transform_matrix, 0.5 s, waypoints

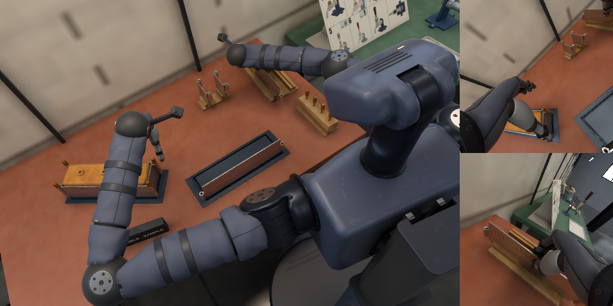R 711 -34 80, 26 -6 -96, 28 -95 14, 0, tips 15 39 124, 21 55 126, 4 53 125, -13 49 122, -28 50 109. L 445 400 213, 0 0 -100, -100 0 0, 96, tips 15 12 123, 21 -106 124, 4 -106 125, -13 -107 122, -28 -104 102. Base. Camera -178 318 946, 55 -10 -83, -37 -92 -13
right matrix: 0.922 0.283 0.263 0.711 0.309 -0.949 -0.062 -0.034 0.232 0.138 -0.963 0.080; gripper: 0.000; thumb: 0.015 0.039 0.124; index: 0.021 0.055 0.126; middle: 0.004 0.053 0.125; ring: -0.013 0.049 0.122; little: -0.028 0.050 0.109
left matrix: 0.000 -1.000 0.000 0.445 -1.000 0.000 -0.001 0.400 0.001 0.000 -1.000 0.213; gripper: 0.096; thumb: 0.015 0.012 0.123; index: 0.021 -0.106 0.124; middle: 0.004 -0.106 0.125; ring: -0.013 -0.107 0.122; little: -0.028 -0.104 0.102
base: 0.000 0.000 0.000

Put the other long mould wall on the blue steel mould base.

right matrix: 0.922 0.284 0.263 0.711 0.309 -0.949 -0.062 -0.034 0.232 0.138 -0.963 0.118; thumb: 0.017 0.055 0.118; index: 0.020 0.043 0.121; middle: 0.004 0.048 0.123; ring: -0.012 0.047 0.120
left matrix: 0.000 -1.000 0.000 0.445 -1.000 0.000 0.000 0.400 0.000 0.000 -1.000 0.213
